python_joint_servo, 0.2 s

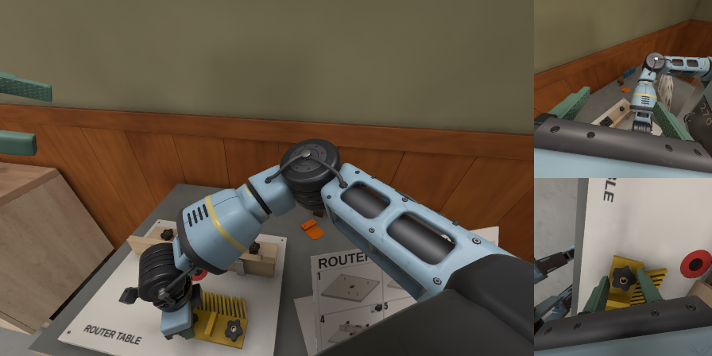R joints 103 -4 -116 93 -88 63 8, 344 75 57, 0 0 -100, 100 -4 0, 47. L joints 85 44 -26 112 -71 78 -17, 401 140 526, 25 -88 -40, -96 -17 -21, 110. Torso joints 510. Base. Camera 105 -30 592, 77 -28 -57, -34 -94 0
right.servo_j([1.799, -0.069, -2.026, 1.628, -1.529, 1.108, 0.144])
right.gripper.move(0.047)
left.servo_j([1.488, 0.776, -0.450, 1.951, -1.236, 1.357, -0.296])
left.gripper.move(0.110)
torso.move(0.510)
base.move(0.000, 0.000, 0.000)

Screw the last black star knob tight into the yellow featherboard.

right.servo_j([1.788, -0.062, -2.014, 1.629, -1.541, 1.121, -0.371])
